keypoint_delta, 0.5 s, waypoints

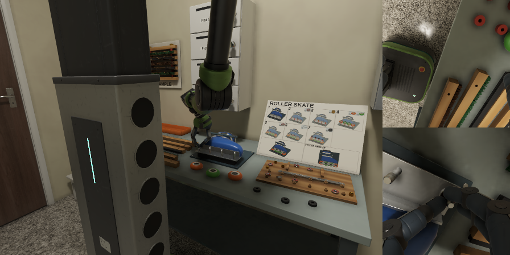R 34 353 985, -13 99 1, -99 -13 4, 4, tips 0 -9 144, 12 6 145, -12 19 150. L -425 260 1060, 0 100 0, 36 0 93, 126, tips 0 75 145, 12 -74 147, -12 -74 147. Base. Camera 426, -1 26 97, 100 3 0

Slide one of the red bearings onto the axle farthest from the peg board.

R500528498496500499505501499t500494506i500503502m500481493 L500500500501500500501500500 B500500500
